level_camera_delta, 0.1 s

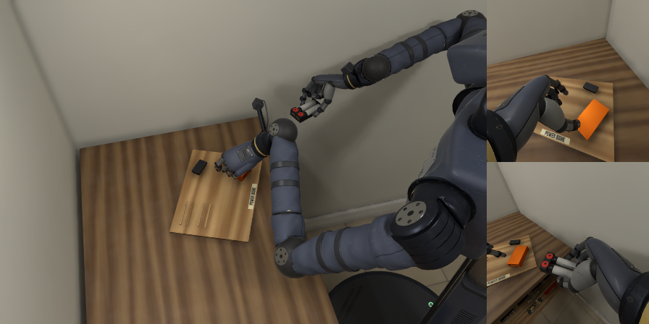R 181 1035 1032, -46 81 -36, -62 0 79, 25, tips 16 19 124, 15 73 125, 6 45 63, -11 43 56, -22 42 51. L -47 1097 872, -18 91 36, 90 0 44, 41, tips 15 -8 125, 15 -85 125, 6 -44 74, -10 -40 66, -22 -39 60. Base. Camera 1192, -1 78 63, 100 1 0

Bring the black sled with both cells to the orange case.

R500500500500500500485t502521495i503479495m500500500r500500500l501499500 L506507513503482502499t500500500i500500500m500500500r500500500l500500500 B500500500
